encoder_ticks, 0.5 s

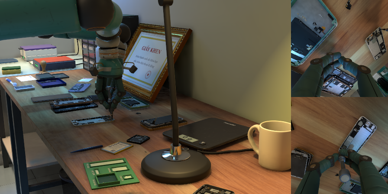R joints 113 56 -88 101 93 -77 -51, 512 -111 62, 1 0 -100, -51 86 -1, 3, tips 0 -9 145, 12 9 146, -12 13 145. L joints 105 34 -73 58 -79 91 -91, 563 42 38, -28 -12 -95, -70 -65 29, 0, tips 0 6 145, 12 -4 146, -12 -3 146. Torso joints 381. Base. Camera 71 -1256 391, 43 87 -25, 89 -45 -2
3339,2681,1052,3193,3112,1173,1466,3,0,-9,145,12,9,146,-12,13,145,3246,2429,1218,2713,1152,3084,1013,0,0,6,145,12,-4,146,-12,-3,146,381,0,0,2048

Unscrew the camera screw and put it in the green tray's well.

3338,2680,1051,3192,3111,1173,1468,0,0,11,134,12,-1,141,-12,-9,135,3246,2429,1218,2712,1152,3085,1013,0,0,4,144,12,-2,145,-12,-2,146,381,0,0,2048
